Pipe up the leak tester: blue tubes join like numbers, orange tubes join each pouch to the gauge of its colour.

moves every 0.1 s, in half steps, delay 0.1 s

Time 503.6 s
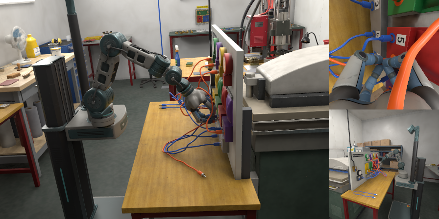C521 R543635562559581498555459428006t500484654i507500650m500509650r484500654e442547575

R507500502499500504500
R508498500
R508496500
R506496500
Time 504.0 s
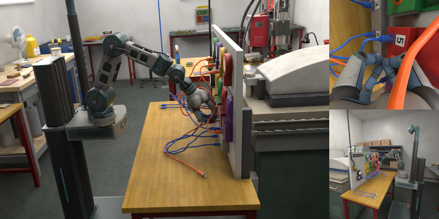C521 R544635562556583498556460428006t500484654i507500650m500509650r484500654e445547575

R506498500
R506500500
hold
hold
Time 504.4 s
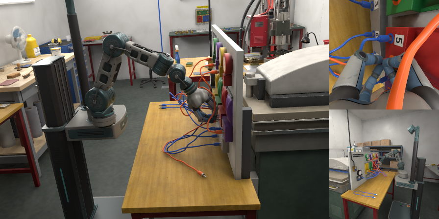C521 R545635562556583498556460428006t500484654i507500650m500509650r484500654e445547575

R504498501
R504496501
R507496502
R507494502
R507494502
R509494501
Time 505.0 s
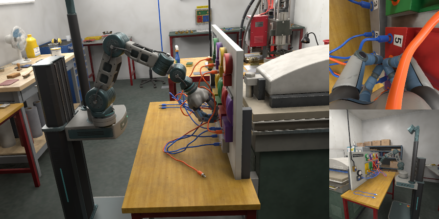C521 R545634562556583498556461427006t500484654i507500650m500509650r484500654e445547575

hold
hold
R507492502
R507488502
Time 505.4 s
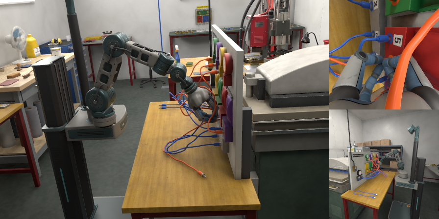C521 R545634562555583498557461427006t500484654i507500650m500509650r484500654e446547575

R507488502
R507488502
R507488502
R507488502
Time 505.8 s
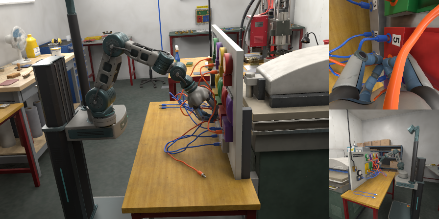C521 R545633562555583498557461427006t500484654i507500650m500509650r484500654e445547575

hold
hold
hold
hold
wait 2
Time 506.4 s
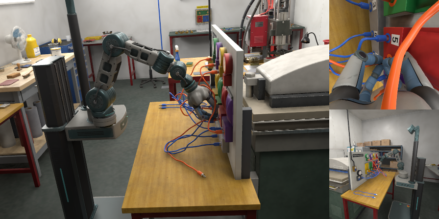C521 R545632562555583499557461427006t500484654i507500650m500509650r484500654e445547575

hold
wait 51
R505494503498500494500
R505496503499500490500
R507496502498500486500
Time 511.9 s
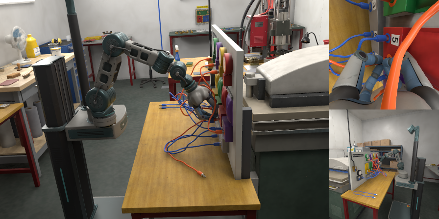C521 R545632562556583498556461427006t500484654i507500650m500509650r484500654e444547575

R509496501499500484500
R509496501498500482500
R511494501499500484500
R513494502498500486500
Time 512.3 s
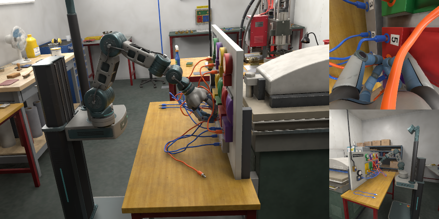C521 R545632562563577498552455427006t500484654i507500650m500509650r484500654e442546575

R515494502
R511496501498500494500
hold
hold
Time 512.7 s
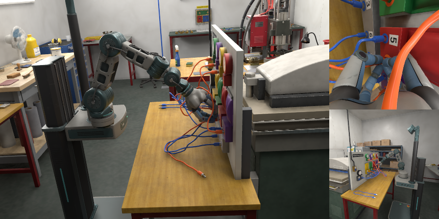C521 R546633562567574498550452427006t500484654i507500650m500509650r484500654e442546575

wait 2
R511492501
R513488500
R515488500
R519488500
